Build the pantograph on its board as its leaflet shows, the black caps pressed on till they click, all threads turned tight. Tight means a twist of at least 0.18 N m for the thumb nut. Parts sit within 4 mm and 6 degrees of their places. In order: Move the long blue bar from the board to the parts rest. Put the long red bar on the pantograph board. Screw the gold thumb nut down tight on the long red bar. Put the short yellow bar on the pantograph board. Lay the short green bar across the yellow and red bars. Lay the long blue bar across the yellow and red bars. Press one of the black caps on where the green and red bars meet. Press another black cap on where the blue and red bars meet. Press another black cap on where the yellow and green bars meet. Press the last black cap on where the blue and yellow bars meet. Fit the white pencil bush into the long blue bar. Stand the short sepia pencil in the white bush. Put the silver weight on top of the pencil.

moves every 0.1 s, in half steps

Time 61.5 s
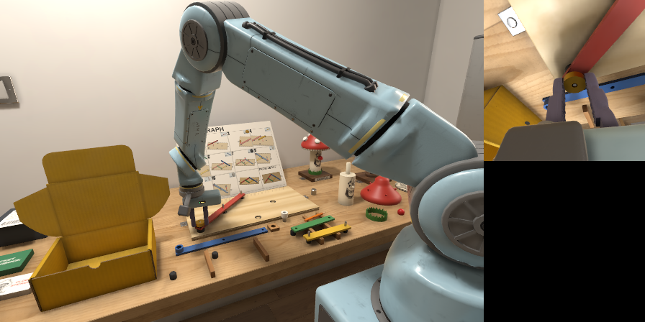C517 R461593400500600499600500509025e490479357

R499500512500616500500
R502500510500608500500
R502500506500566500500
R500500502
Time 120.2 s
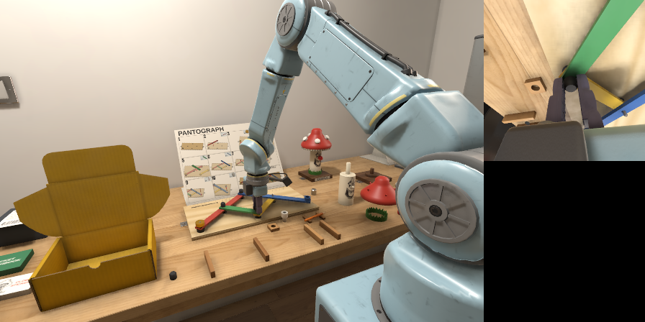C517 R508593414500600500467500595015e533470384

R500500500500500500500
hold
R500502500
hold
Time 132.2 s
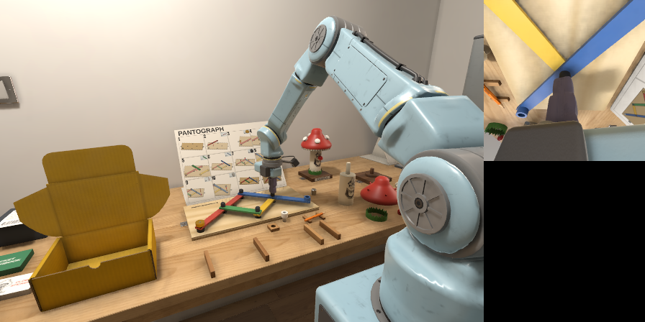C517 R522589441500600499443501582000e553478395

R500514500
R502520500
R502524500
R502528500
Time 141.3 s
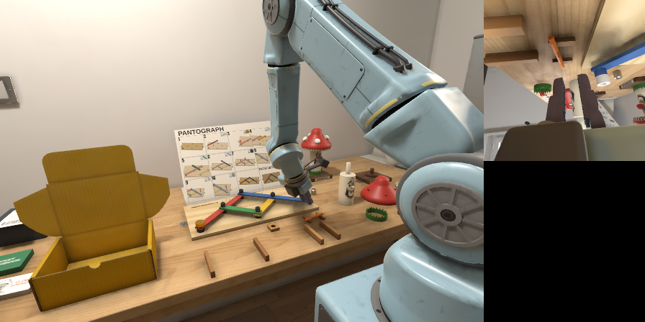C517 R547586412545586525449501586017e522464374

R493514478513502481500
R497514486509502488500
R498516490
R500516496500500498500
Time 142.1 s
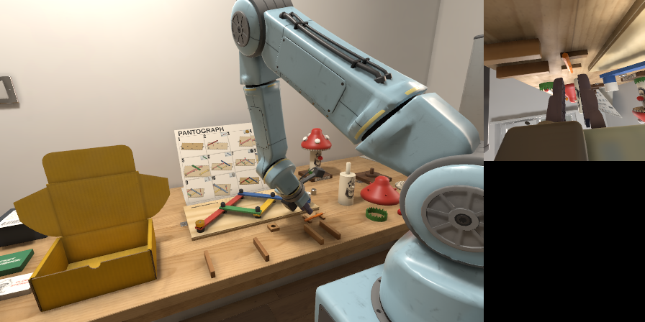C517 R546590408554579531450500587017e510471372

R500514500
R500526500
R498530502
R498528502
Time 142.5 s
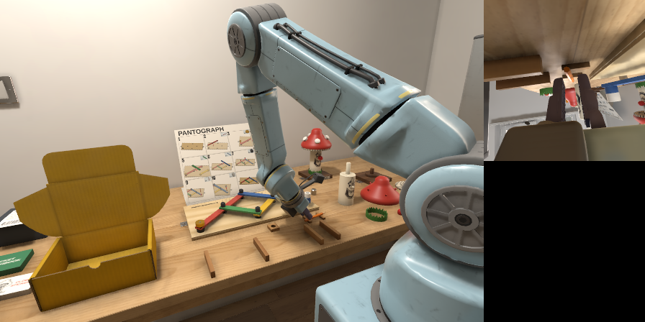C517 R546595408554579531450500587017e508475374

R498522502
R500516502
R500510500
R500506500500500500483
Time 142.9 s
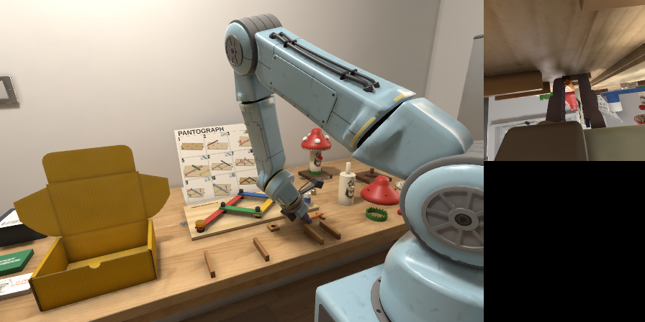C517 R546599408554579531450500587017e507479376

hold
hold
R500500500
R500498500
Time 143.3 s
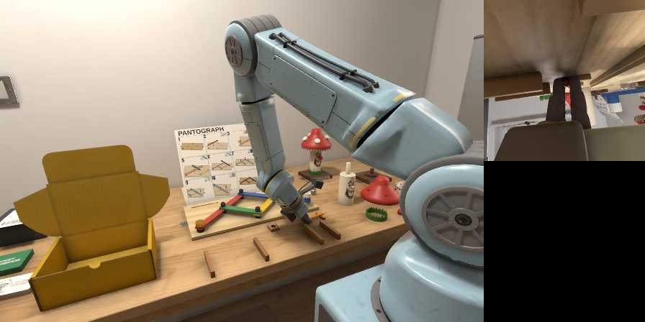C517 R546599408554579531450500587007e506479376

R500484502
R500470502500502502500
R502462504503512512500
R502460508505524522500
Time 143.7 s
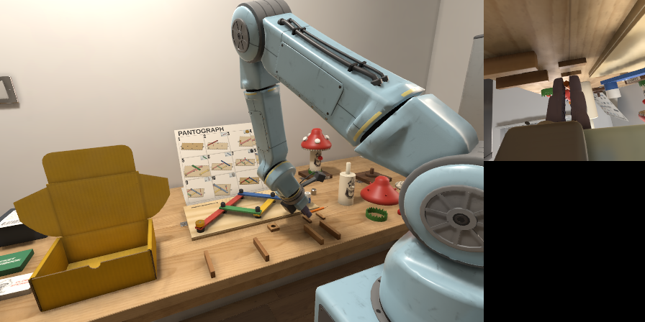C517 R546592409551581529456496590007e510473374

R501464512506534532500
R501468514508540536500
R501470516508540538500
R499470516508540538500
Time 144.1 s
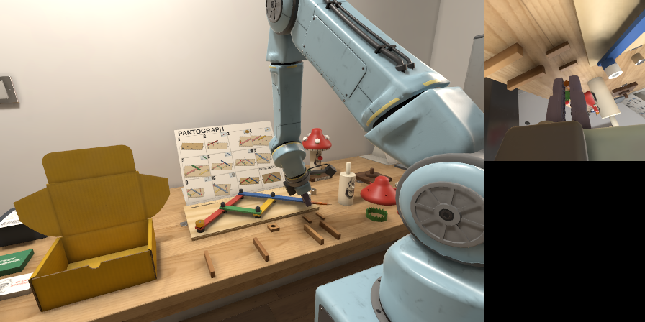C517 R546585412534591522487482597007e527462374

R501470516508540538500
R501470516508540540500
R501468516508540540500
R501468518508540538500
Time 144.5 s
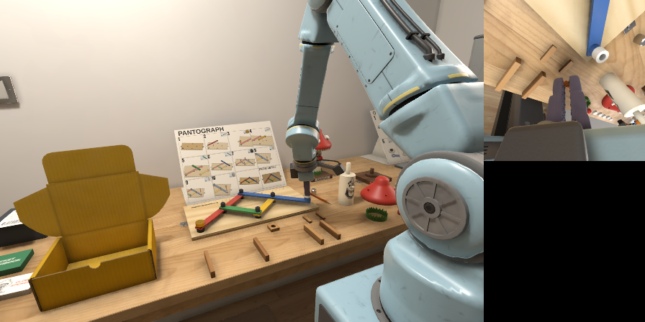C517 R546578416512597521523476594007e545455373

R499468518508540538500
R499470518508540538500
R501468518508540538500
R501468520508538538500
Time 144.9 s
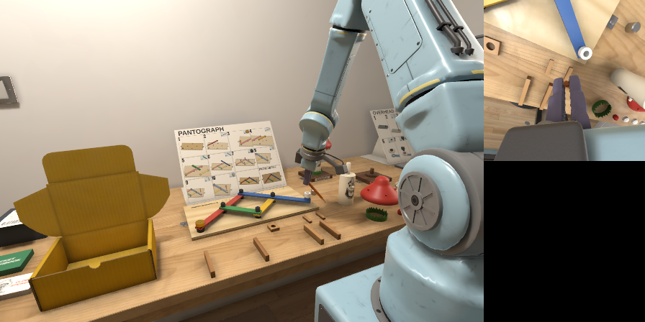C517 R546571420492596527557482580007e562451370

R501468518508538538500
R501468520508540538500
R503470522510540537500
R503476522514540533500
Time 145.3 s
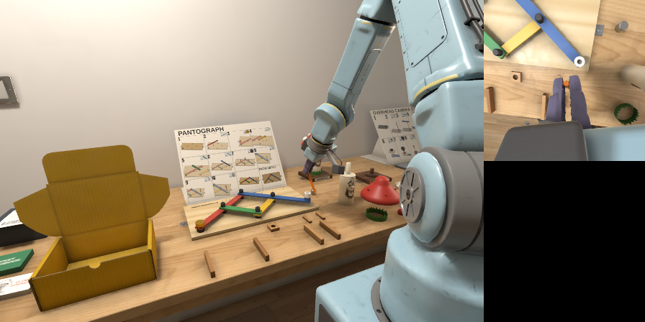C517 R546565425476588540582496558007e575449367

R503484520521538525500
R505490518525536515500
R507494520527536511500
R507494522532538510500
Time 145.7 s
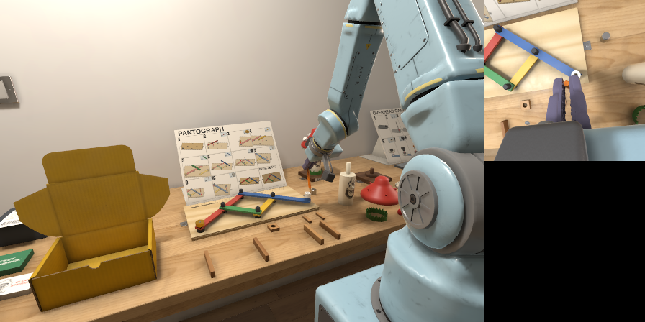C517 R548563429480576562595498532007e566448366

R507496520530538509500
R505496514524532507500
R506498508518522505500
R504500506512514503500
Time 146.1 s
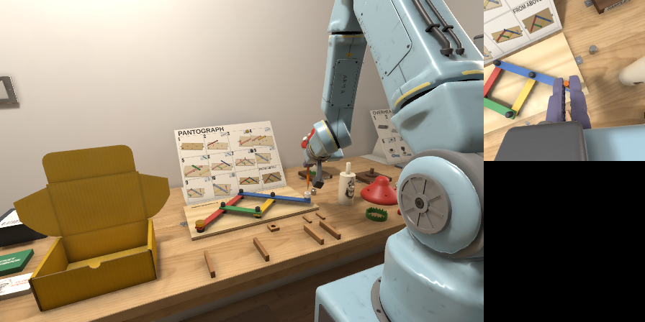C517 R549562432492563577599499511007e557451370

R502506504506508502500
R502508502502504502500
R500506502
R500504502
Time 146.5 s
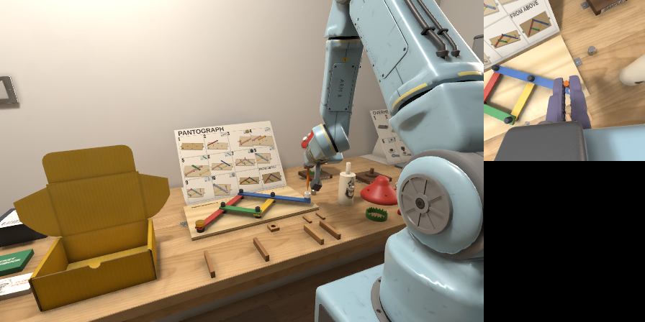C517 R549563432494562578600500508007e556452372

hold
hold
hold
R500506498
R500514498
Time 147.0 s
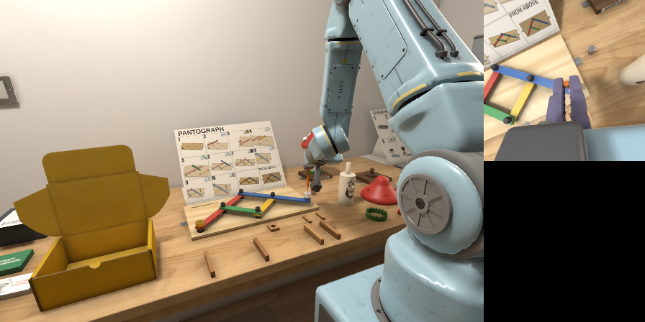C517 R549564432493562578600500508007e556453373

R502524500e507518522
R500528500
R500530500
R500528500
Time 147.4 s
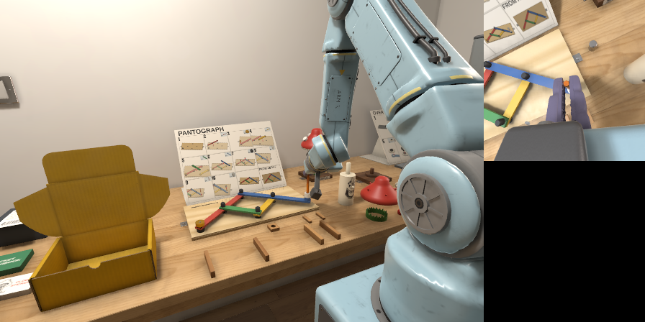C517 R549570432493562578600500508007e557457378

R500528500
R500526500
R500522500
R500518500
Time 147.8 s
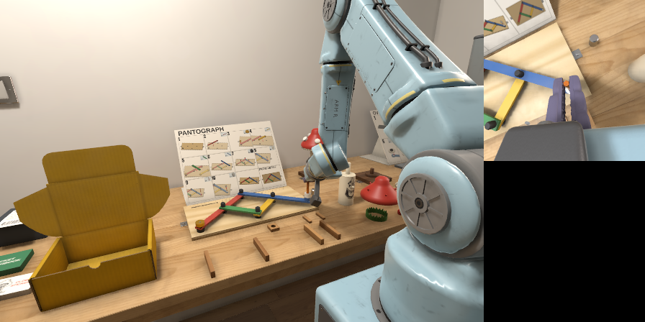C517 R549576432493562578600500508007e556462383

R500512500
R500508500
hold
hold
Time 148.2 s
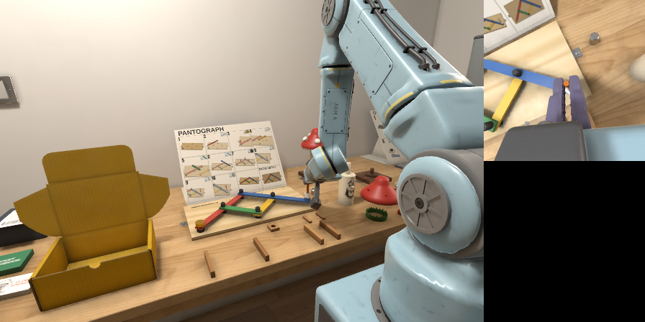C517 R549577432493562578600500508007e556464384

R500502502500500500510
R500502502500500500508
R500500500
hold
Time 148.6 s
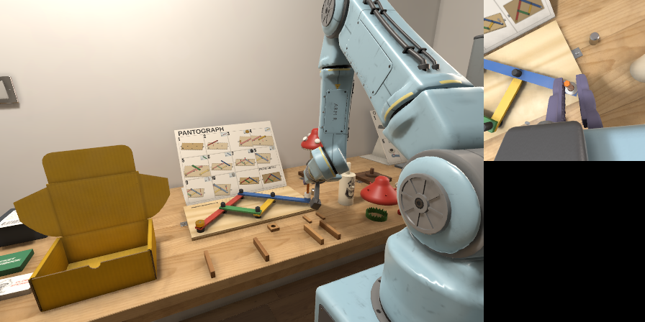C517 R549577432493562578600500508015e556464385

R500498498
R500492490
R501482482498498500500
R507472484488498499500
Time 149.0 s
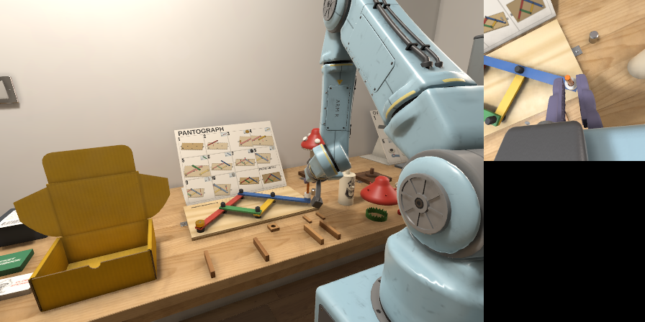C517 R550574430493563577600500509015e556462383

R512468497478496497500
R515478517470494495500
R514494535466494494500
R514508543464494494500
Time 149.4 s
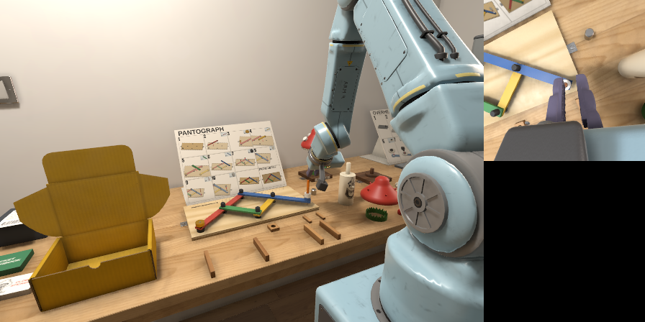C517 R553571434492579561599500513015e559454375

R516522545460494492500
R518534549458492492514
R520540551456492492500
R522540549456492490500
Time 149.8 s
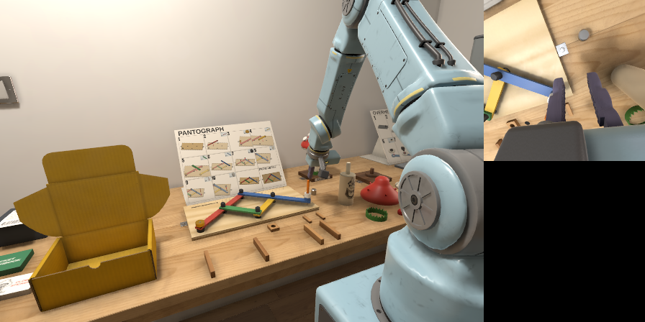C517 R557578445494594533598499520029e565461382

R518540549456492490500
R516538549458494492500
R514530539464496492500
R511524527472496495500
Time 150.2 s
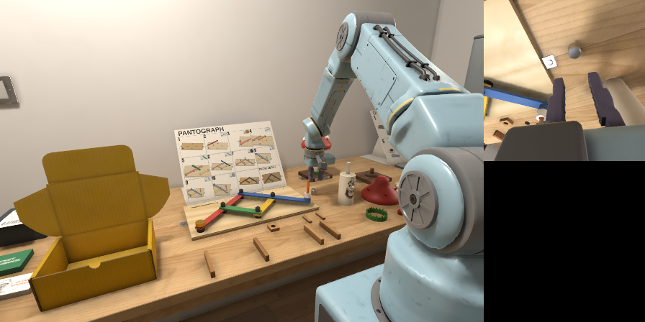C517 R560586455499600504597500525029e568476394

R505520514484498497500
R504518508494500498500
R502514504
R500510502
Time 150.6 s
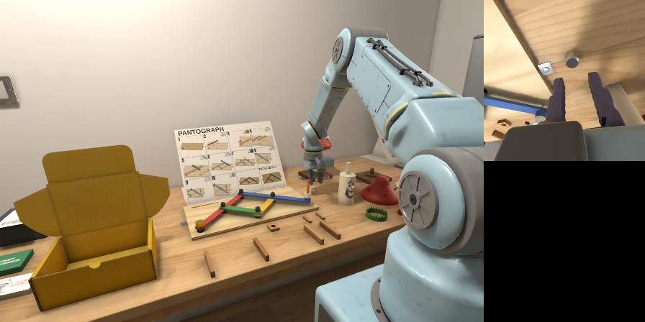C517 R561589457500600499597500525029e568482398

R500506500
hold
hold
hold
R498514504
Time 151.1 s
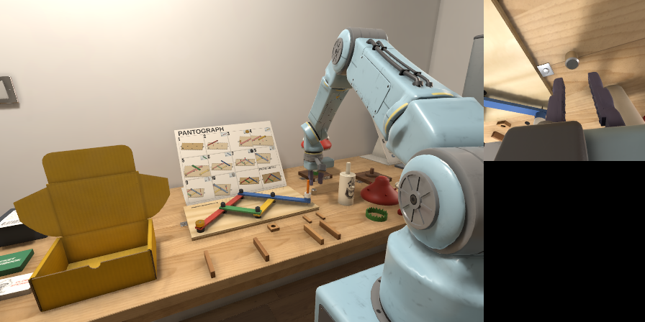C517 R561590457500600499597500525029e567482398

R498528510
R498534510
R500532506
R502524504
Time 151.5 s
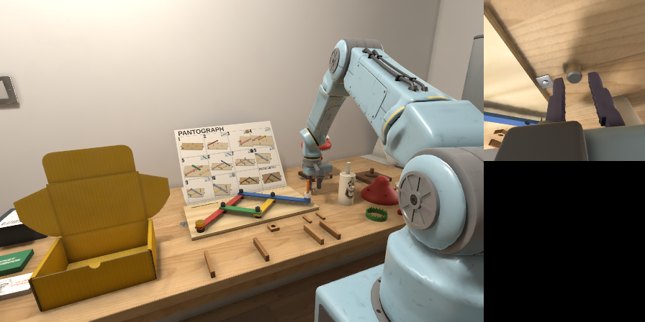C517 R561596458500600499597500525029e567488401

R502518502
R502510500
R502506500
hold
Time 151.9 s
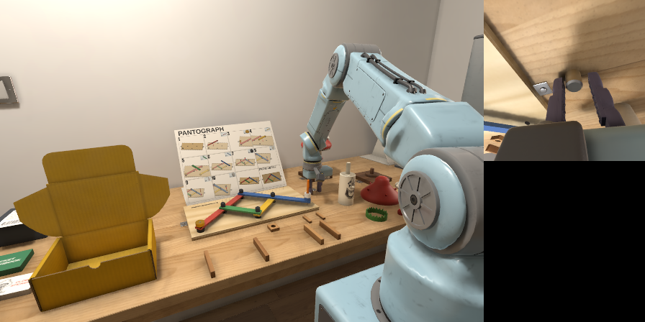C517 R561599458500600499597500525029e567490402

R500502500
R500500500500500500471
hold
R500500500
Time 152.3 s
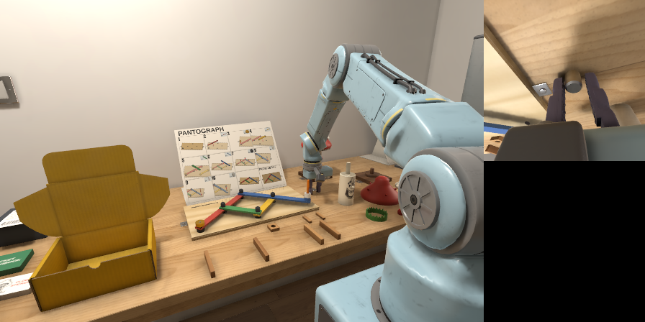C517 R561599459500600499597500525020e567490402

hold
R500498500
R500484498
R496464492502500500500
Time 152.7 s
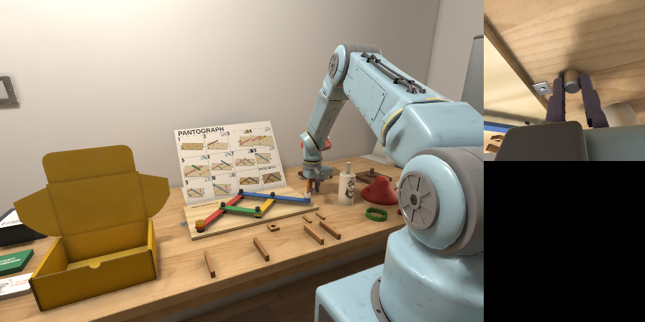C517 R561598458500600499597500525018e567489401

R489442475512502503500
R480426455522504507500
R475420439530506507500
R473424435532506508500
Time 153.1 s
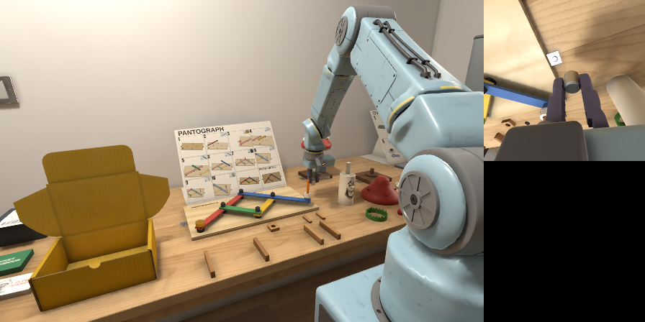C517 R557583450497599515598500522018e566470390

R471428433534506508500
R473432431534506508500
R473452435532506508500
R477478447526506507500
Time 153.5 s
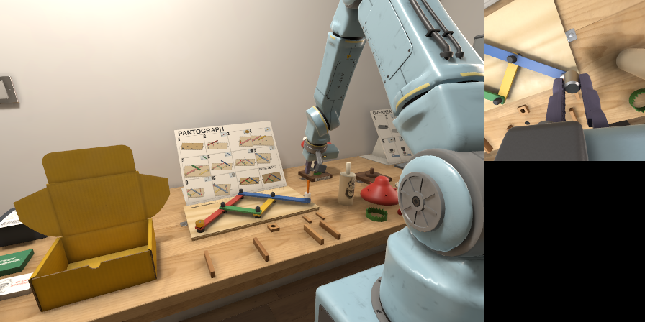C517 R551569435493592539599500517018e561453373

R484496465518504505500
R491504478512502503500
R494510490506500500500
R498510496
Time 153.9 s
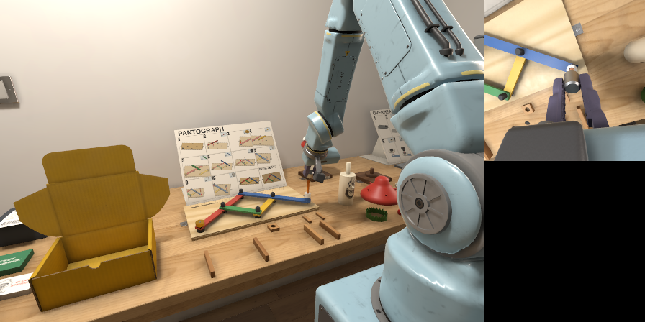C517 R549570429492587549599500515018e557451370

hold
R500502500
hold
hold
R500500500
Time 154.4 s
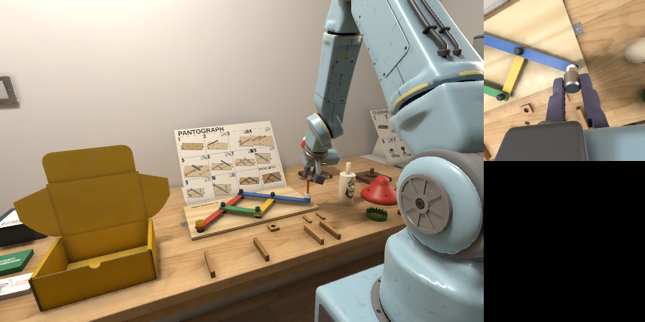C517 R549570429493587548599500515018e556451371

R500504500
R500510498502500500500
R498510498
R498508500
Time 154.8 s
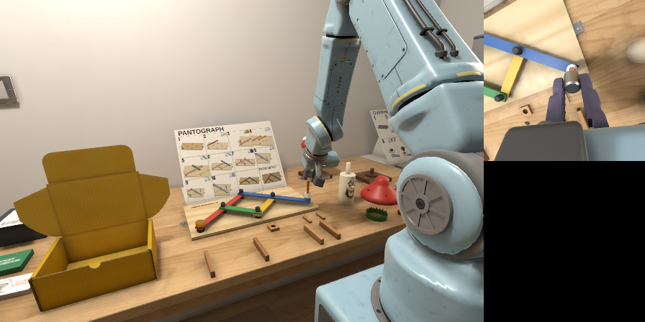C517 R548572429492587549599500515018e556452372

hold
R500502504
R500502506498500500500
R500502504488500499500
